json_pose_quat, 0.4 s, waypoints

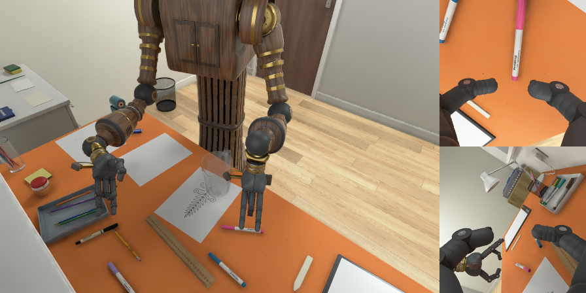R 732 7 220, 52 85 3, 50 -28 -82, 40, tips 0 -30 129, 23 101 131, 0 28 130, -23 101 131. L 575 369 96, 33 6 -94, -92 -22 -33, 32, tips 0 26 129, 23 -103 129, 0 -24 130, -23 -103 129. Camera 1063 459 802, -69 -28 -66, -37 93 0
{"right": {"position": [0.732, 0.007, 0.220], "rotation": [0.600, -0.698, -0.019, -0.391], "gripper": 0.040, "thumb": [0.000, -0.030, 0.129], "index": [0.023, 0.101, 0.131], "middle": [0.000, 0.028, 0.130], "ring": [-0.023, 0.101, 0.131]}, "left": {"position": [0.575, 0.369, 0.096], "rotation": [0.127, -0.774, 0.611, -0.110], "gripper": 0.032, "thumb": [0.000, 0.026, 0.129], "index": [0.023, -0.103, 0.129], "middle": [0.000, -0.024, 0.130], "ring": [-0.023, -0.103, 0.129]}}

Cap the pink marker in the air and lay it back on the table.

{"done": true}
